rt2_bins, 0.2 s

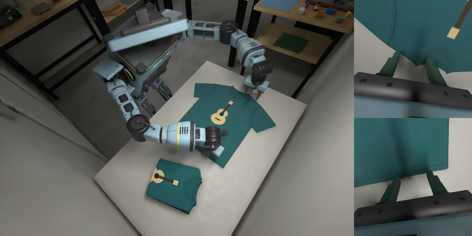R 650 -231 869, 0 0 -100, 100 -4 0, 60. L 659 202 886, 0 1 -100, -100 -3 0, 59. Base. Camera 774 -484 1726, -40 32 -86, 78 61 -13

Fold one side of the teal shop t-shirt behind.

0 128 128 124 128 128 128 121 132 131 116 128 128 118 118 128 128 128
